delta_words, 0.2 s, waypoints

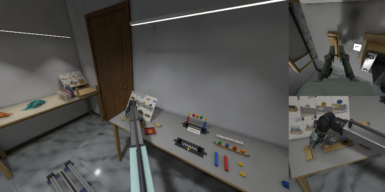R -219 726 1050, -38 89 25, 75 46 -48, 13. Camera 771, 0 40 92, 100 0 0

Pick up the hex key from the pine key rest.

R left 5 down 16 away 3
